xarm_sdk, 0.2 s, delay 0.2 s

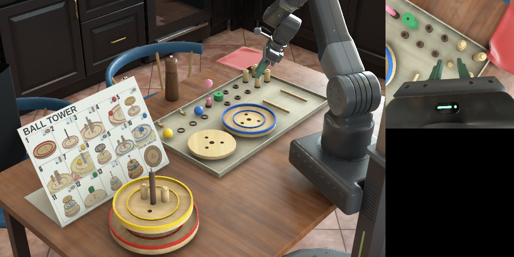R 660 -66 71, 25 38 -89, 83 -55 0, 36. Base. Camera -1066 1063 1152, 75 -37 -55, -44 -90 -1
arm.set_servo_cartesian([659.9, -66.4, 70.7, -179.8, -26.8, 56.4])
arm.set_gripper_position(275)
base.move(0.0, 0.0, 0.0)

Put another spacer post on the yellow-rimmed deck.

arm.set_servo_cartesian([659.8, -66.4, 42.3, -179.8, -26.9, 56.3])
